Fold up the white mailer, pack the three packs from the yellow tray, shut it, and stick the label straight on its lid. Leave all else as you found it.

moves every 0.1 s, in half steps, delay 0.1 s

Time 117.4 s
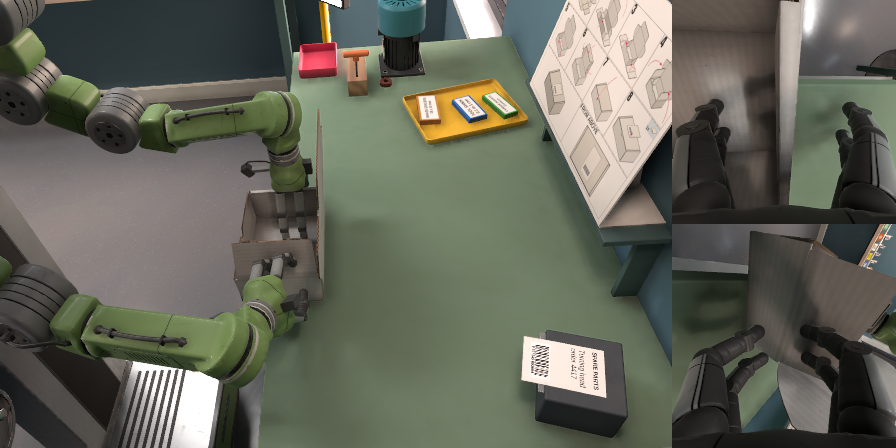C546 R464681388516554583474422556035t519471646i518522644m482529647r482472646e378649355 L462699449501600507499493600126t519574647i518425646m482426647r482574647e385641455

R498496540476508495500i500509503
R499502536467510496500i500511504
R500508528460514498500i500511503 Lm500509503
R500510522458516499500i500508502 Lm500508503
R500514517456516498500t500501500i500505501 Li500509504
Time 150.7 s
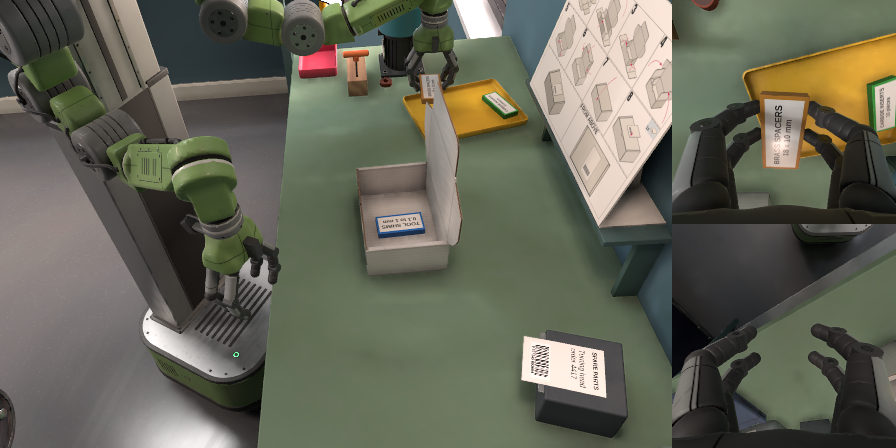C546 R450674376506600496548500588060t518462647i518538646m482538647r482462647e391635427 L540680535501600500600499501046t519531646i518468646m482467646r482530646e465639530

L424464413498458499500
L420478401496434499500
L416490393497418497500
L417494392495412496500
L418496390494410498500e435496486
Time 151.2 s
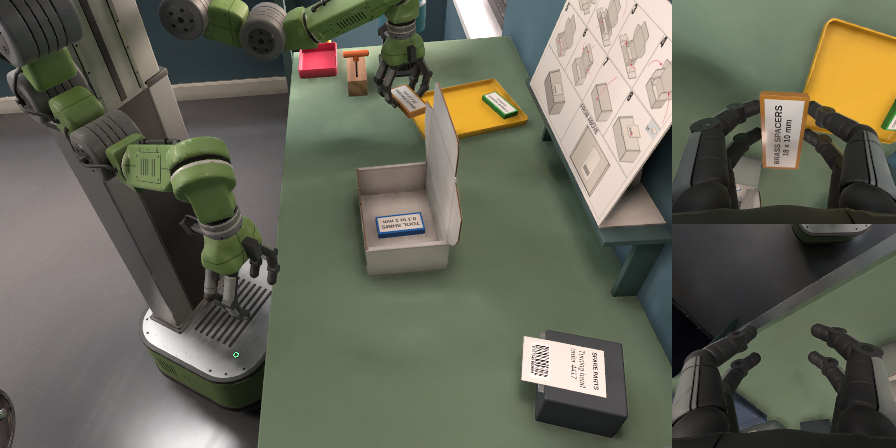C546 R450674376506600496548500588060t518462647i518538646m482538647r482462647e391635427 L520675509505600500583496556046t519531646i518468646m482467646r482530646e444635523

L422496389494412498500e452506486
L439498385496422499500e480502480
L461498378497434503500e508492469
L483500370496446505500e535484453
L498500364496454505500
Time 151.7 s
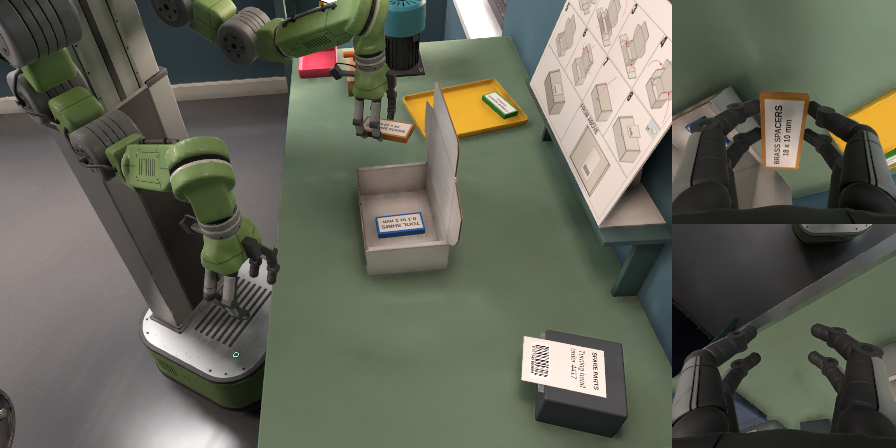C546 R450674376506600496548500588060t518462647i518538646m482538647r482462647e391635427 L507675478505600502531497595046t519531646i518468646m482467646r482530646e441635516

L505500363496458505500
L507500364496462505500
L507506370496466505500
L507512381495470502500
L508530405496480500500
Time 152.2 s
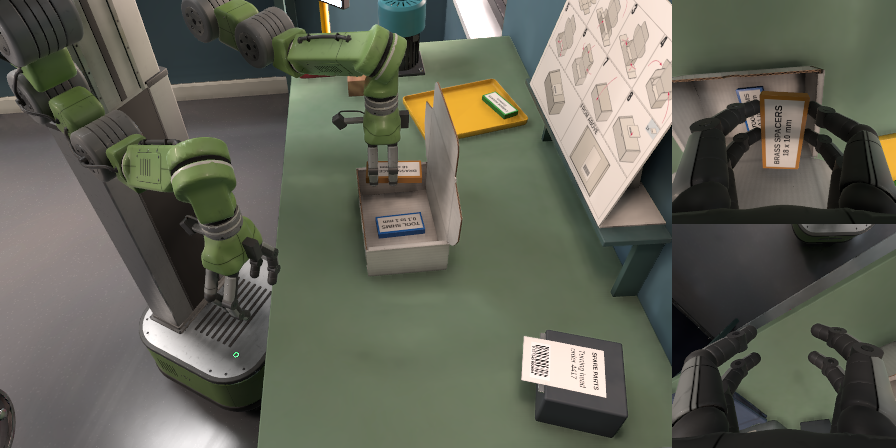C546 R450674376506600496548500588060t518462647i518538646m482538647r482462647e391635427 L509677444500600501498499600046t519531646i518468646m482467646r482530646e454627497

L508548433
L505562465
L501564487
L500554500
L499540502
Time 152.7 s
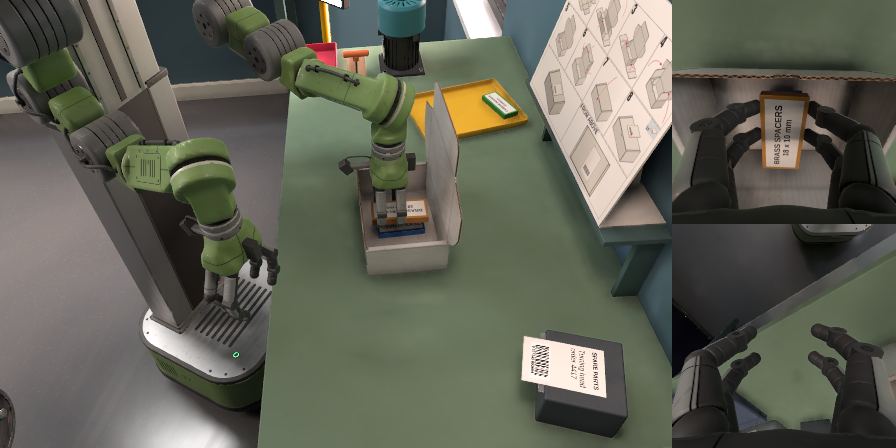C546 R450674376506600497548500588060t518462647i518538646m482538647r482462647e391635427 L510692434500600501495499600046t519531646i518468646m482467646r482530646e458631491

L499524502
L499514502
L499504502
hold
hold
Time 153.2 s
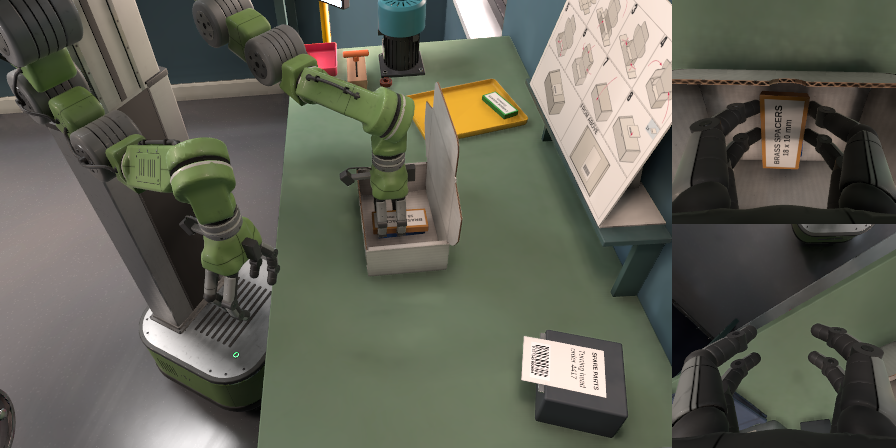C546 R450674376506600497548500588060t518462647i518538646m482538647r482462647e391635427 L510696434500600500495500600046t519531646i518468646m482467646r482530646e457633491

hold
hold
L499498504
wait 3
L499498502t500494499i500507499m500508499r500493499
Lt500501500i500501500m500501500r500499500
Li500499500m500499500r500501500
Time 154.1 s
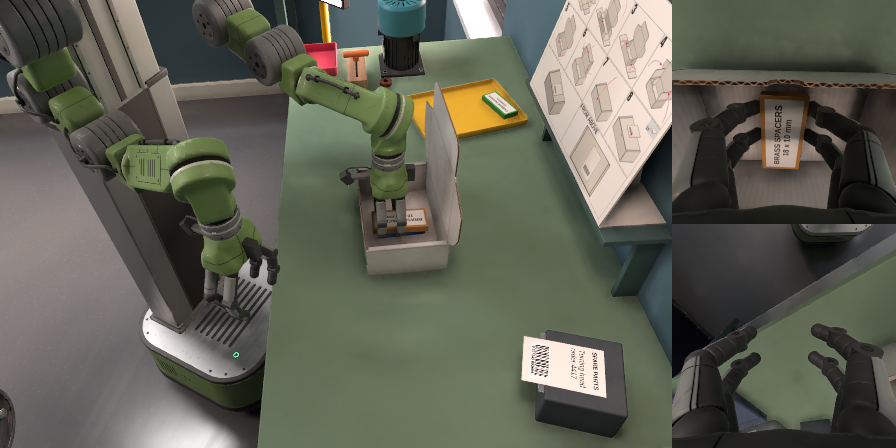C546 R450674376506600497548500588060t518462647i518538646m482538647r482462647e391635427 L510696434500600500495500600047t519531646i518468646m482467646r482530646e457633491

Lt500501500i500499500m500499500r500501500
Lt500502500i500498500m500498500r500502500
Lt500502500i500497500m500497500r500502500
Lt500508500i500492500m500492500r500509500
Lt500513500i500487500m500487500r500514500
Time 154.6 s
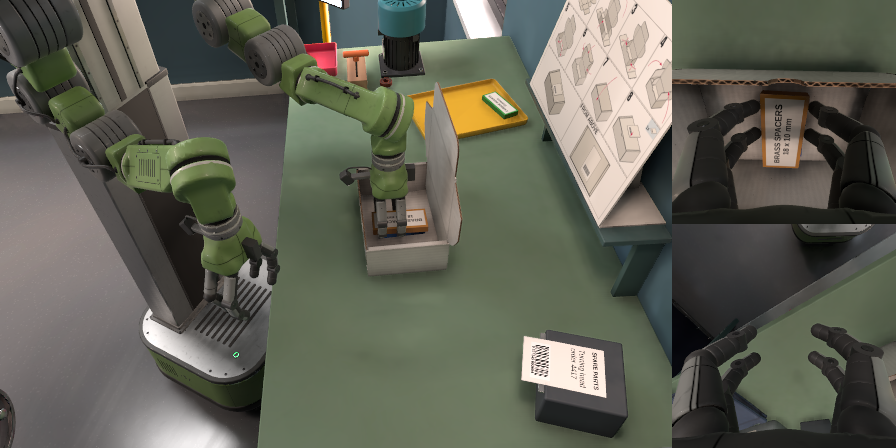C546 R450674376506600497548500588060t518462647i518538646m482538647r482462647e391635427 L510696434500600500495500600057t519536647i518463646m482462647r482535646e457633491

Lt500517500i500483500m500484500r500518500
Lt500517500i500482500m500482500r500519500
Lt500517500i500482500m500482500r500519500
Lt500515500i500485500m500485500r500515500
Lt500510500m500492500
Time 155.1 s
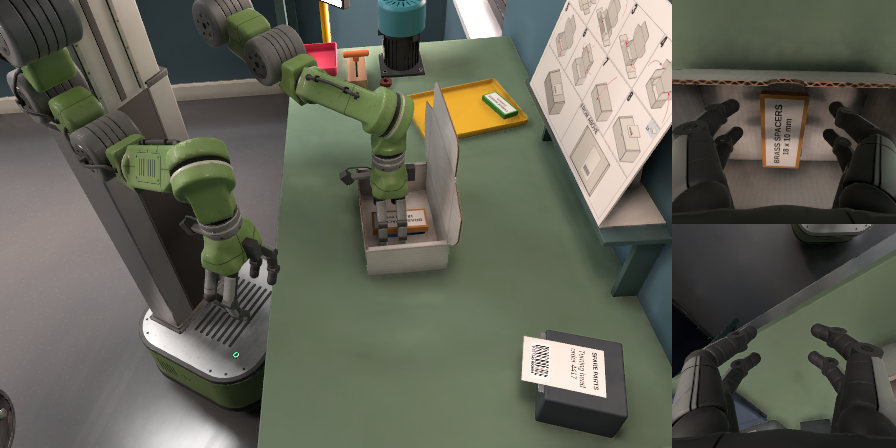C546 R450674376506600497548500588060t518462647i518538646m482538647r482462647e391635427 L510696434500600500495500600110t519563647i518437647m482436647r482563647e457633491

hold
hold
Lt500499500r500501500
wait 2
L499496502
L499494502
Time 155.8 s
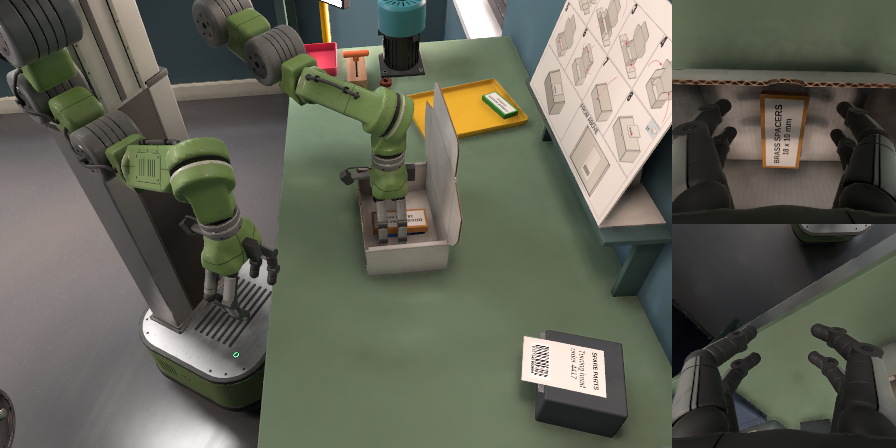C546 R450674376506600497548500588060t518462647i518538646m482538647r482462647e391635427 L510696434500600500495500600118t519567647i518433647m482433647r482567647e457633491

L499480502
L499462502
L502440507
L503424514
L510424536500498500500
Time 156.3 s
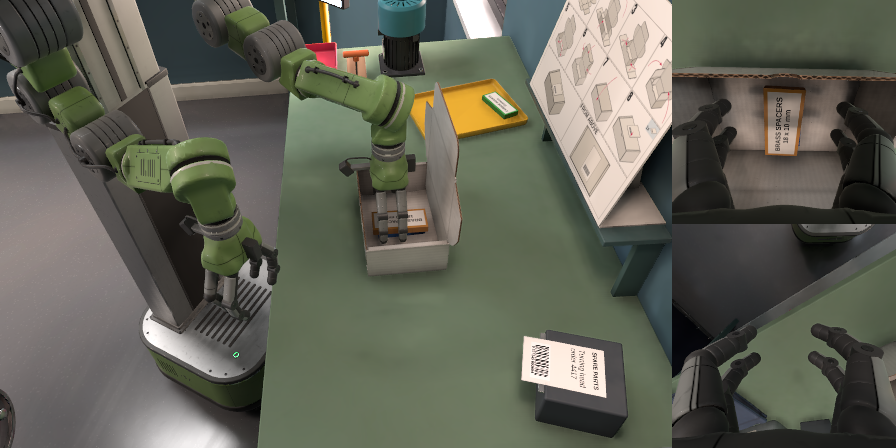C546 R450674376506600497548500588060t518462647i518538646m482538647r482462647e391635427 L511686435501600500495500600118t519567647i518433647m482433647r482567647e457628492

L517440568
L515464602501496498500
L504482625501494496500
L493492636501492496500
L487496641501492496500
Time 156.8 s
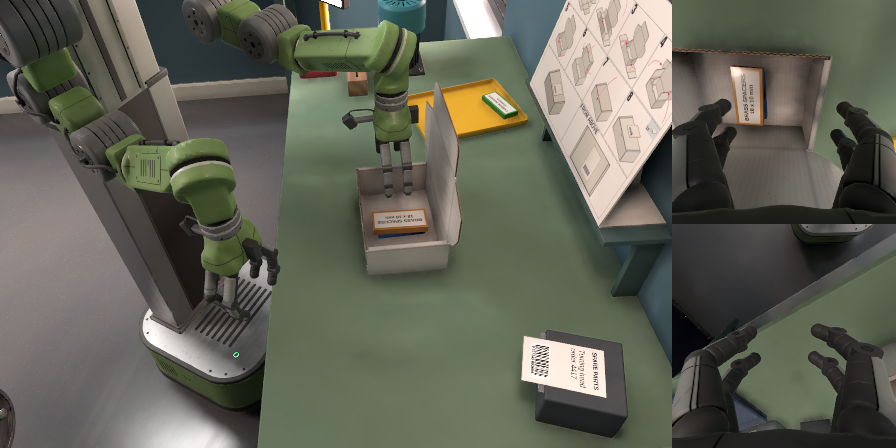C546 R450674376506600497548500588060t518462647i518538646m482538647r482462647e391635427 L513675458503600499491501600118t519567647i518433647m482433647r482567647e450628507

L492498638502490494500
L502498636502490494500
L522500628503490497500
L548502621503490499500
L575502607501490496500
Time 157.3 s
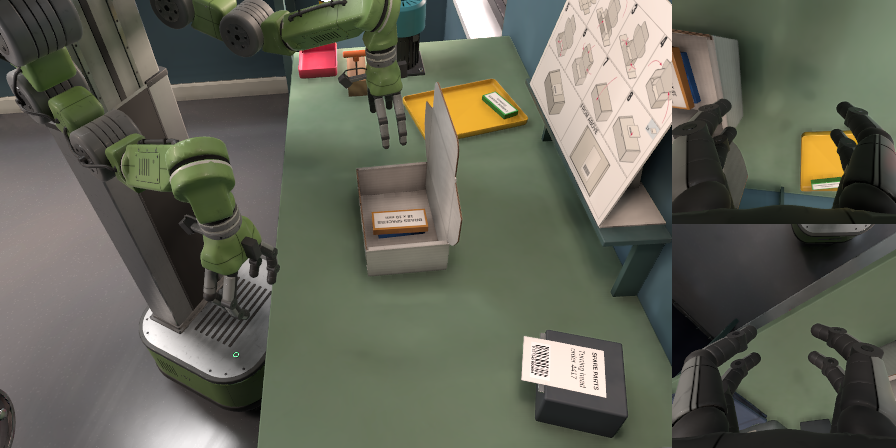C546 R450674376506600497548500588060t518462647i518538646m482538647r482462647e391635427 L515674492507600500483501599118t519567647i518433647m482433647r482567647e442631521

L592504595504490491500
L604506582506490483500
L615508569509490478500
L620508561511490472500
L622508557511490470500
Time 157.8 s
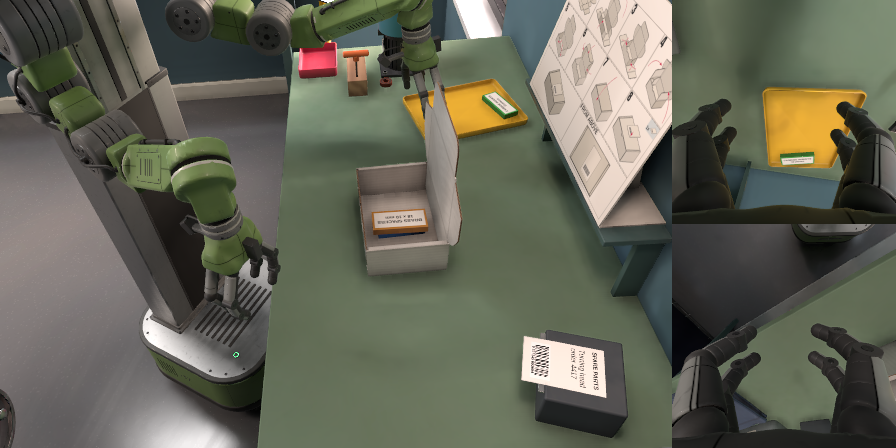C546 R450674376506600496548500588060t518462647i518538646m482538647r482462647e391635427 L542676514518598504474500597118t519567647i518433647m482433647r482567647e458634523

L621508559509490469500
L622508557509490469500
L622510557509492469500
L620510556511492470500
L603506550510492474500
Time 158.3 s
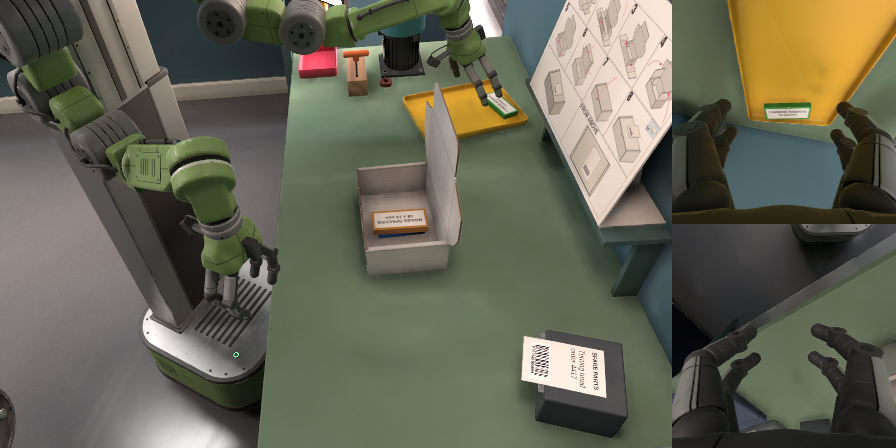C546 R450674376506600496548500588060t518462647i518538646m482538647r482462647e391635427 L575679530540590515466500594118t519567647i518433647m482433647r482567647e475633525

L576502535506494479500
L545502521504498484500
L518500509
Le507528498
L498496499
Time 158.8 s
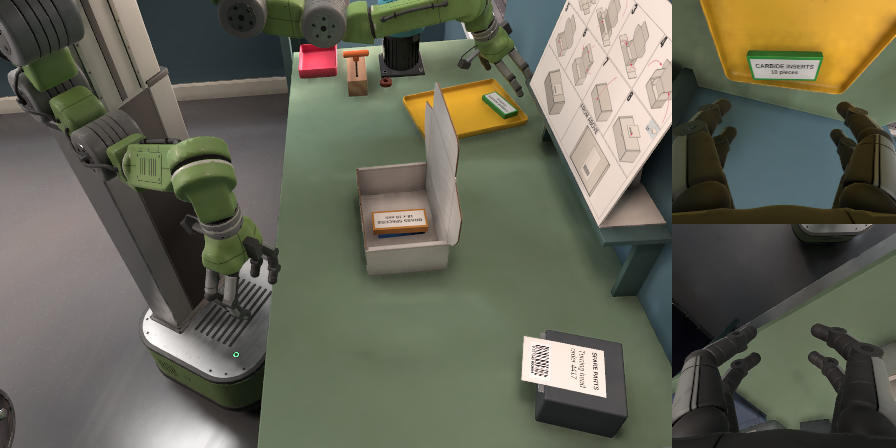C546 R450674376506600496548500588060t518462647i518538646m482538647r482462647e391635427 L590680537550584520463500593118t519567647i518433647m482433647r482567647e481633526

hold
hold
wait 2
L496498499
hold
Le508518497
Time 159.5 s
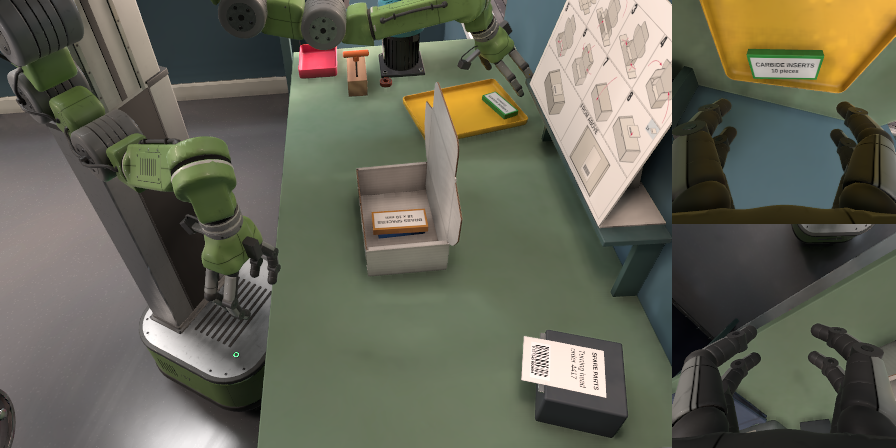C546 R450674376506600496548500588060t518462647i518538646m482538647r482462647e391635427 L589680536551584520463500593118t519567647i518433647m482433647r482567647e481633526

L498498499
hold
L498500499
L498510499
L498524499
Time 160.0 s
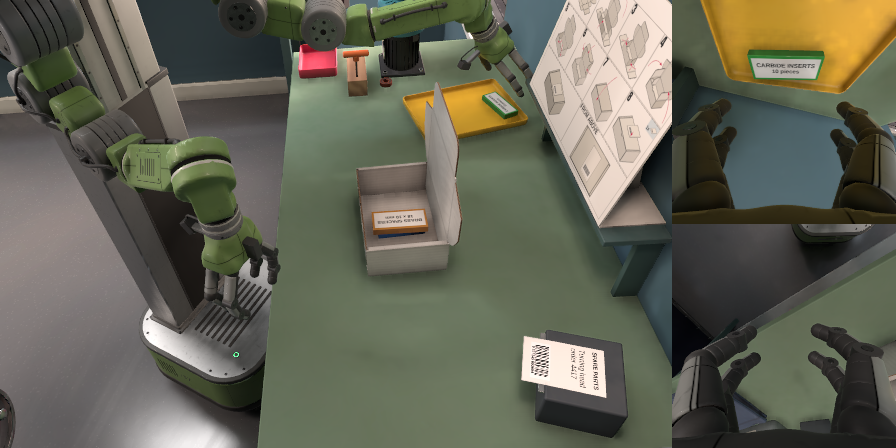C546 R450674376506600496548500588060t518462647i518538646m482538647r482462647e391635427 L590680536551584520463500593118t519567647i518433647m482433647r482567647e481634526

L498542499
L498556499
L497554501
L498544499
L497532501
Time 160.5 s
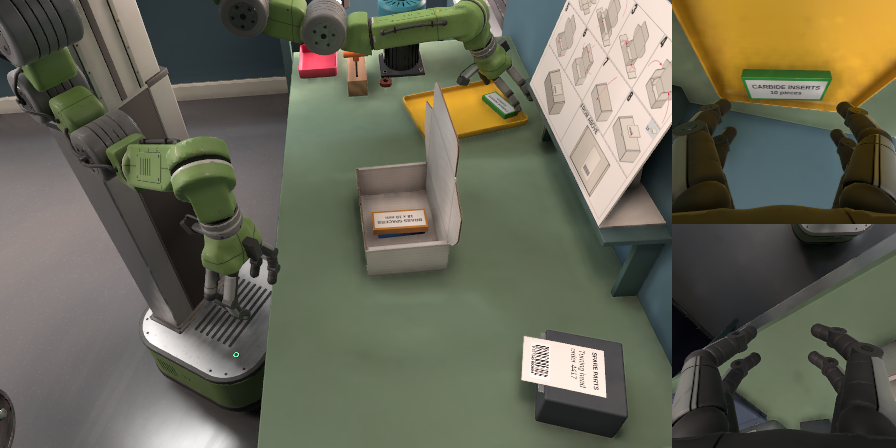C546 R450674376506600496548500588060t518462647i518538646m482538647r482462647e391635427 L590692536550584520463500593118t519567647i518433647m482433647r482567647e481637526

L498522499
L498512499
L496508499500498500500
hold
hold
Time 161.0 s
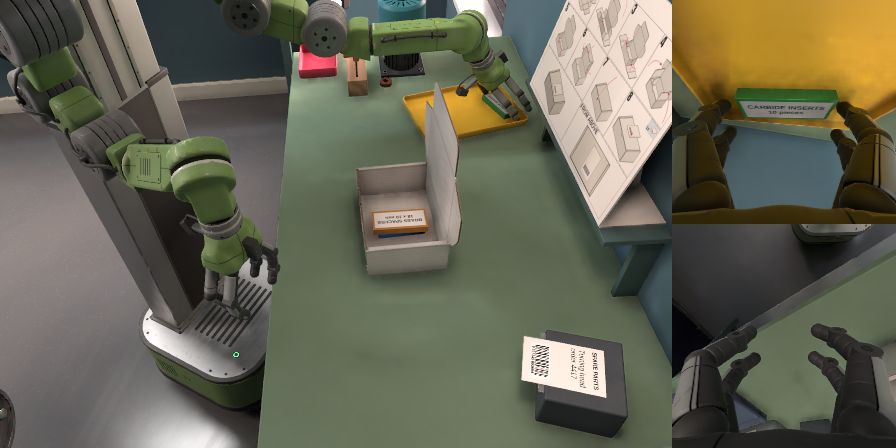C546 R450674376506600496548500588060t518462647i518538646m482538647r482462647e391635427 L590697536550584520462500593118t518567647i518433647m482433647r482567647e481638526

Lt500497500i500503500m500502500r500498500
Lt500492500i500508500m500507500r500492500
Lt500488500i500512500m500511500r500489500
Lt500490500i500512500m500510500r500489500
Lt500493500i500505500m500509500r500496500
Lt500499500i500501500m500503499r500496499
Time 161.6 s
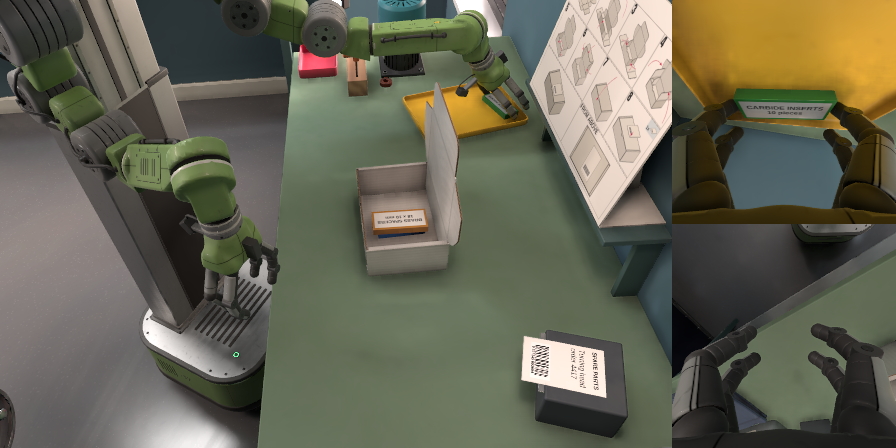C546 R450674376506600496548500588060t518462647i518538646m482538647r482462647e391635427 L590697536550584520462500593097t518557647i518443646m482444647r482556647e481638526

Lt500505500i500502501m500499500r500499500
Lt500501501i500509501m500504501r500493501
Lt500494501i500515501m500512501r500488501
Lt500487501i500522500m500519500r500482500
hold
